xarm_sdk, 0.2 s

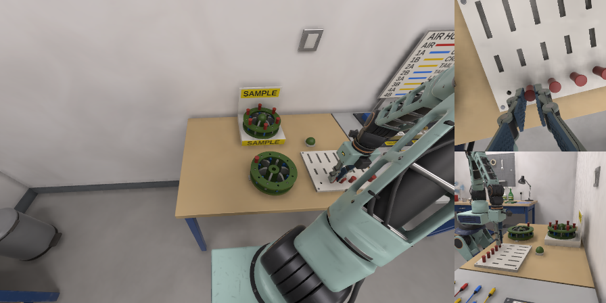R 347 -331 857, 0 0 -100, -1 -100 0, 17. Base. Camera -2 130 1462, 65 -4 -76, -6 -100 0
arm.set_servo_cartesian([347.2, -330.8, 857.5, 180.0, 0.1, -0.4])
arm.set_gripper_position(103)
base.move(0.0, 0.0, 0.0)

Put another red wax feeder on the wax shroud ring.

arm.set_servo_cartesian([347.5, -326.8, 895.5, 179.9, 0.1, -0.4])
arm.set_gripper_position(0)
base.move(-0.1, -0.1, 0.0)
